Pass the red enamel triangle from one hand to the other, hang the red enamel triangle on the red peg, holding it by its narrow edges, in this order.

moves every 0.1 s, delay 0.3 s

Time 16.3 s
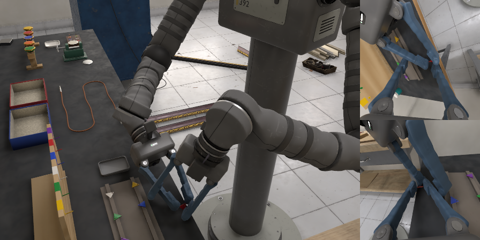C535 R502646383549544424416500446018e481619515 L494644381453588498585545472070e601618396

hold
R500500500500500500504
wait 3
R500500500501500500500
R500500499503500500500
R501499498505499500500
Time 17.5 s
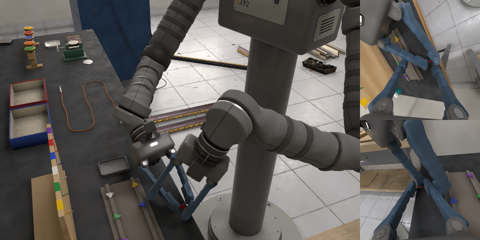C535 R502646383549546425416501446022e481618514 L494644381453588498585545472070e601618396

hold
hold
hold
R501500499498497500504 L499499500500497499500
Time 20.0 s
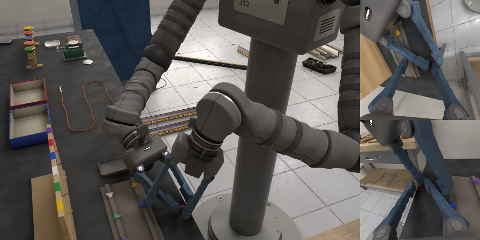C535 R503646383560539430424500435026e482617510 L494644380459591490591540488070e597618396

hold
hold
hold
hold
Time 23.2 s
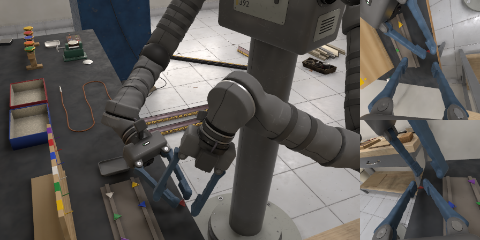C535 R502642383559538428421505439019e480617511 L499635374459590490591540489070e599614391

R484490501503512482500 L497496502514482503480
R483490501504513481500 L497496502514481503500
R483491501504514481500 L496495502514481503500
R483490501504514481500 L496496503514481503500
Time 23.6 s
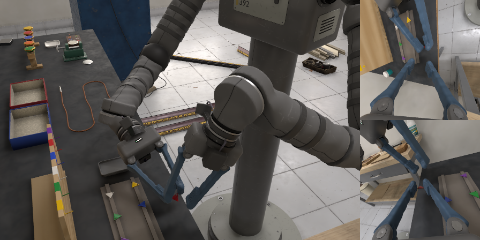C535 R497638383556530423417521448019e480618514 L499631373457590494590543508030e600613390

R483491501503513481500 L496496503514481503500e497502503
R483491502503513481500 L495496504513481503500e497503504
R482491501503513481500 L494496504513482503500e496503504
R483491501504513481500 L494495505514482503500e497503503
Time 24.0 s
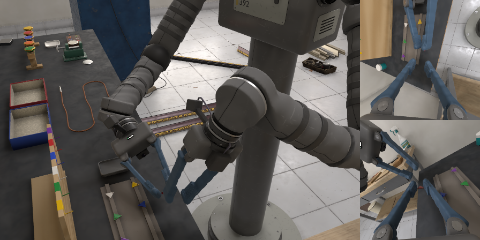C535 R491635383549522416417542463019e481620519 L498630374455589499583543535026e599612389

R483491501504513481500 L494495506514482503500
R483490501503513481500 L493495506514481503500
R484489501503513481500e473486517 L492496507513481503500
R484490501503513480500e450468518 L491495507513481503500
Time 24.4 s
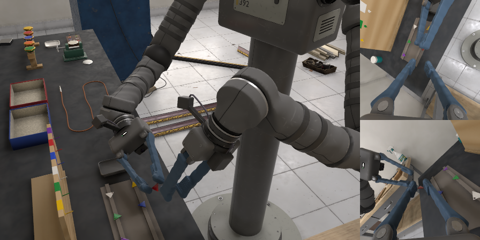C535 R485632384540516410425562478019e482622523 L496628375451587503571538559026e598613391

R481491502504513481500e440456516 L490495508513482503500
R480494503504514481500e450457510 L490495509514482503500
R480493503504514481500 L491495509514482503500
R481493503504513481500 L491495509514481503500
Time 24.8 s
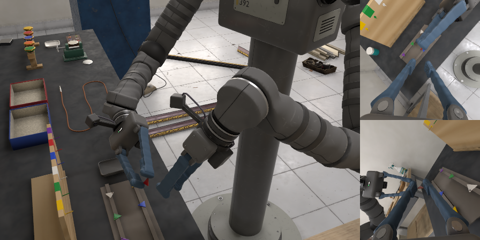C535 R480628384529511405439578491019e474618528 L494627377448585505554529579026e597614392

R482493502504512482500 L491495508513481503500
R485494501504511484500 L491496508513481503500e495509512
R487495501503509487500 L491496508514482504500
R490496501503507489500e492489500 L491496508514482504500
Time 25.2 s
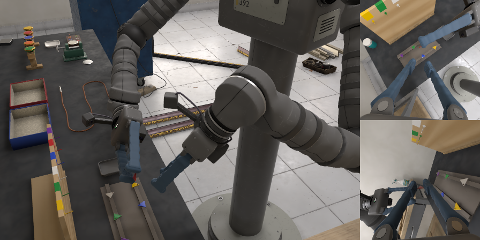C535 R474625385515511402458591503019e459605531 L491625380443582507534516593026e596616394

R492497501502506492500e496494501 L491495508514482503500
R494497501502505494500e497496500 L489495508513482503500
R496498501501503496500e498497500 L483498507512483503500
L476502505509486502500
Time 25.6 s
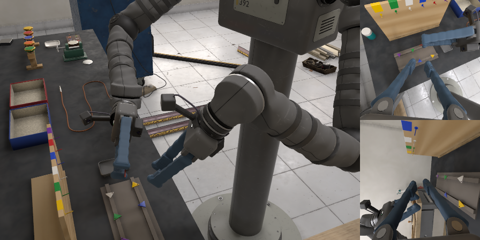C535 R469623385506513401475596511019e454598531 L487623383438578507512501599026e594619398

L474505503506491501500
L476506501
R500500499 L485505499
L492502499
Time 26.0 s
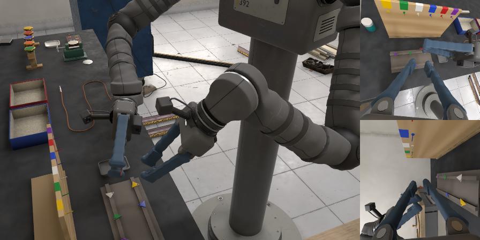C535 R467623386502514401481597513019e453597531 L482623385435576505492486599026e590621402

hold
hold
hold
L494502499499501500500
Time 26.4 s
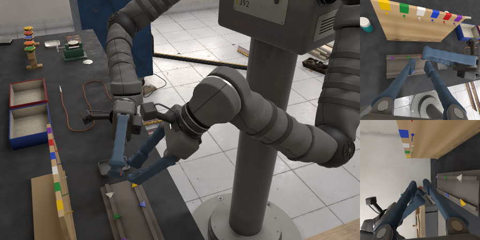C535 R467623385503514401481597513019e453597531 L476624386434575505489484598026e585621404

L488503499498502499500
L485503499497502499500
L487502500
L492502500499501500500
hold
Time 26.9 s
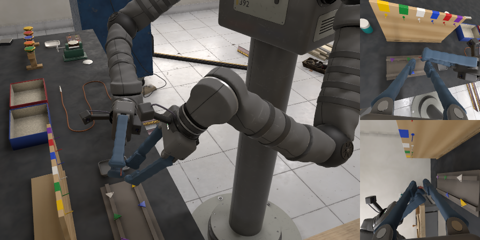C535 R467623385503514401481597513019e453597531 L474625385435575505490485598026e584621404

hold
hold
hold
L501501499
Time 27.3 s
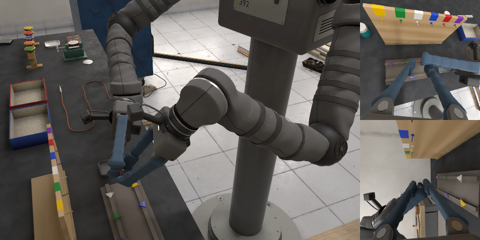C535 R467623385502514401481597513019e453597531 L471625385435576505491487599027e581620404

hold
hold
hold
hold
L500500500500500500489
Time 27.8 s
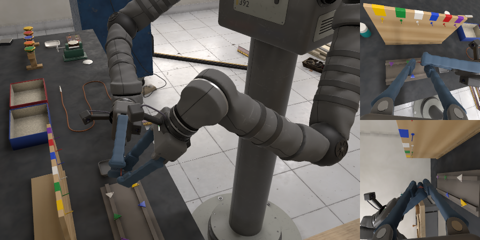C535 R467623385503514401481597513019e453597531 L471625385435576504491487599026e581620404

hold
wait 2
R500500501500500500497
R500500501500500500496
R500500501500500500509
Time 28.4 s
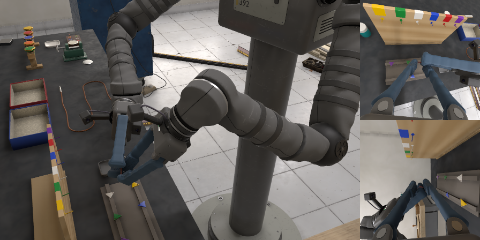C535 R467623385503514401481597513019e453597531 L471625385435576505491487599016e581620404

hold
R500500501500500500490
hold
R500500500500500500509
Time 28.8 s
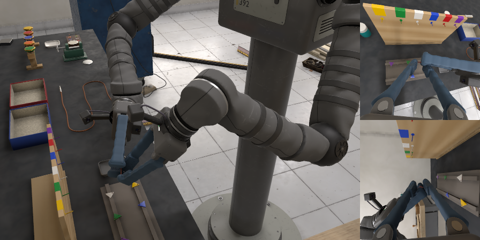C535 R467623385502514401482597513018e453597531 L471625385435576504491487599017e581620404

hold
R500500500500500500510
R500500501
R500500501500500500493
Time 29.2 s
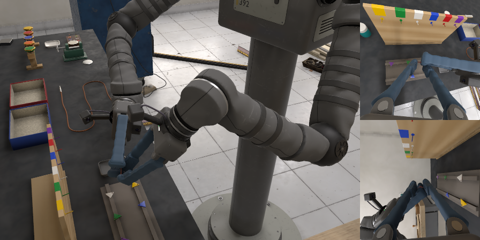C535 R467622385502514401482597514017e453597531 L471625385435576504491487599017e581620404

hold
hold
hold
hold
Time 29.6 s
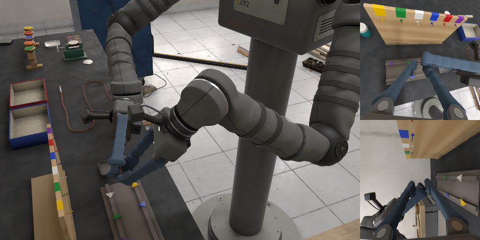C535 R467623385502514401482597514028e453597531 L471625385435576504491487599016e581620404

R495498508500500500512
R492496517500500500532
R492494527e496500529 L501500498
R496492534e495498535
